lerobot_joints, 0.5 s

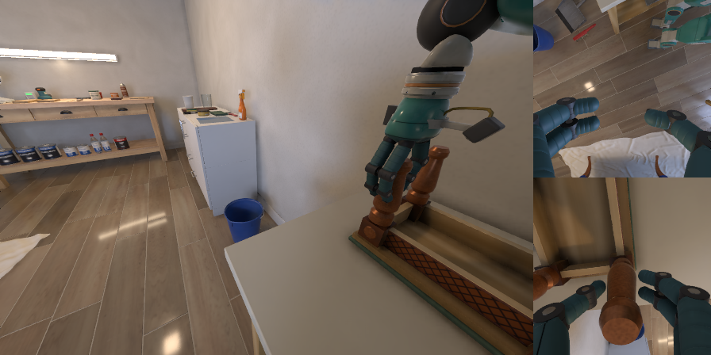R joints 76 60 -68 99 85 -86 -61, 472 -224 904, 0 -1 -100, -43 90 -1, 39, tips 0 -29 146, 12 27 147, -12 27 147. L joints 91 89 -59 118 -69 99 -125, 362 302 1104, 0 0 -100, -100 -4 0, 48, tips 0 33 130, 12 -32 131, -12 -32 130. Torso joints 484. Base. Head 0 28. Camera 199 0 1068, 88 0 -47, 0 -100 0
{"right_j1.pos": 75.7, "right_j2.pos": 60.1, "right_j3.pos": -68.0, "right_j4.pos": 98.6, "right_j5.pos": 85.0, "right_j6.pos": -85.5, "right_j7.pos": -61.0, "right_grip.pos": 31, "right_thumb_x.pos": 0.0, "right_thumb_y.pos": -28.7, "right_thumb_z.pos": 145.6, "right_index_x.pos": 11.5, "right_index_y.pos": 27.5, "right_index_z.pos": 146.6, "right_middle_x.pos": -11.5, "right_middle_y.pos": 27.4, "right_middle_z.pos": 146.8, "left_j1.pos": 90.6, "left_j2.pos": 89.4, "left_j3.pos": -59.3, "left_j4.pos": 118.5, "left_j5.pos": -69.1, "left_j6.pos": 98.8, "left_j7.pos": -124.8, "left_grip.pos": 38, "left_thumb_x.pos": 0.0, "left_thumb_y.pos": 33.1, "left_thumb_z.pos": 129.8, "left_index_x.pos": 11.5, "left_index_y.pos": -32.4, "left_index_z.pos": 131.1, "left_middle_x.pos": -11.5, "left_middle_y.pos": -32.1, "left_middle_z.pos": 130.4, "t1.pos": 483.9, "forward.pos": 0.0, "left.pos": 0.0, "turn_left.pos": 0.0, "pan.pos": 0.0, "tilt.pos": 28.0}

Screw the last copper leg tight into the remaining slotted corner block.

{"right_j1.pos": 76.6, "right_j2.pos": 60.6, "right_j3.pos": -69.4, "right_j4.pos": 99.1, "right_j5.pos": 85.4, "right_j6.pos": -84.4, "right_j7.pos": -127.0, "right_grip.pos": 31, "right_thumb_x.pos": 0.0, "right_thumb_y.pos": -28.9, "right_thumb_z.pos": 145.6, "right_index_x.pos": 11.5, "right_index_y.pos": 27.6, "right_index_z.pos": 146.6, "right_middle_x.pos": -11.5, "right_middle_y.pos": 27.6, "right_middle_z.pos": 146.8, "left_j1.pos": 90.7, "left_j2.pos": 89.6, "left_j3.pos": -59.2, "left_j4.pos": 118.6, "left_j5.pos": -69.0, "left_j6.pos": 98.8, "left_j7.pos": -124.7, "left_grip.pos": 38, "left_thumb_x.pos": 0.0, "left_thumb_y.pos": 33.3, "left_thumb_z.pos": 129.7, "left_index_x.pos": 11.5, "left_index_y.pos": -32.6, "left_index_z.pos": 131.1, "left_middle_x.pos": -11.5, "left_middle_y.pos": -32.6, "left_middle_z.pos": 131.2, "t1.pos": 483.5, "forward.pos": 0.0, "left.pos": 0.0, "turn_left.pos": 0.0, "pan.pos": 0.1, "tilt.pos": 28.0}
